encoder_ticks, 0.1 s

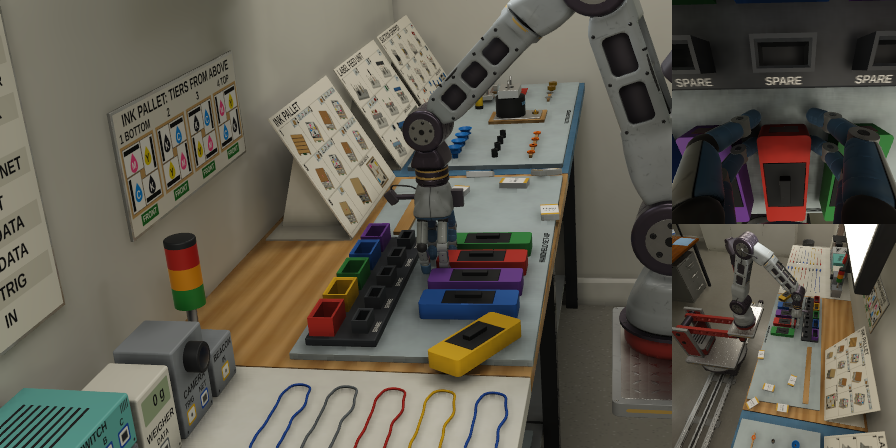R joints 8 10 125 0 45 82, 724 -55 833, 0 0 -100, 1 -100 0, 50, tips 18 -33 147, 18 33 147, -18 36 147, -18 -36 147. Torso joints 229. Base. Camera 406 1586 1506, 28 -90 -33, -96 -26 -11
2135,2163,3467,2045,2564,2983,50,18,-33,147,18,33,147,-18,36,147,-18,-36,147,229,0,0,2048

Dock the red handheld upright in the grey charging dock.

2135,2147,3461,2045,2586,2983,50,18,-33,147,18,33,147,-18,28,146,-18,-27,146,229,0,0,2048
